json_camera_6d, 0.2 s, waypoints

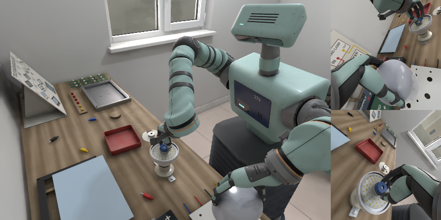R -2 123 670, 0 84 55, -33 -52 79, 15, tips 3 26 103, 19 55 105, 3 52 104. L 159 193 434, 0 84 54, 100 1 -2, 81, tips 13 13 102, 18 -89 104, 4 -89 106. Base. Camera 591, 0 -84 -54
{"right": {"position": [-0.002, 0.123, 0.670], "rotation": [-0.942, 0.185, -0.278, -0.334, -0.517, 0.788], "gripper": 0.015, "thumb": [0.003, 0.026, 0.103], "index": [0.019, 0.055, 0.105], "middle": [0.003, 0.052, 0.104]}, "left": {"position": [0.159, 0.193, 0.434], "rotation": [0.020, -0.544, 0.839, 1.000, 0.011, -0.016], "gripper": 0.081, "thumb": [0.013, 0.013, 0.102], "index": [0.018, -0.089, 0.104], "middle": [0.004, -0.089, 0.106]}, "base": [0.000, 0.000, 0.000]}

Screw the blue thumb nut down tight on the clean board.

{"right": {"position": [-0.005, 0.123, 0.669], "rotation": [-0.942, 0.185, -0.281, -0.337, -0.514, 0.789], "gripper": 0.017, "thumb": [0.004, 0.024, 0.103], "index": [0.019, 0.057, 0.105], "middle": [0.003, 0.052, 0.104]}, "left": {"position": [0.159, 0.194, 0.433], "rotation": [0.020, -0.543, 0.840, 1.000, 0.010, -0.017], "gripper": 0.074, "thumb": [0.011, -0.013, 0.105], "index": [0.016, -0.057, 0.106], "middle": [0.005, -0.072, 0.107]}, "base": [0.000, 0.000, 0.000]}
